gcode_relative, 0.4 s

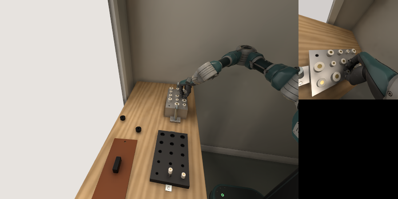R 488 -341 950, -1 -1 -100, 68 -73 0, 5, tips 14 35 124, 23 52 125, 6 57 125, -10 43 56, -22 42 51. Base. Camera 583 391 1439, 13 -80 -59, -99 -15 -1

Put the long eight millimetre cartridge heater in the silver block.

G91 G1 X0.2 Y-0.1 Z-6.3 A0.0 B0.0 C0.0 S0.0
M100 (thumb) 0.3 -2.2 1.8
M100 (middle) 0.1 1.1 0.6
